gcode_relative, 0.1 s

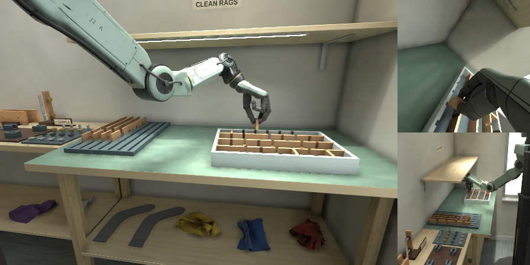R 777 221 106, 3 -14 -99, 86 -50 9, 4, tips 19 44 149, 31 67 150, 8 67 150, -13 46 71. Base. Camera 255 -464 295, 35 89 -28, 93 -37 -2

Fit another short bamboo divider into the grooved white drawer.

G91 G1 X-0.4 Y0.0 Z0.0 A0.0 B0.1 C-0.3 S0.0
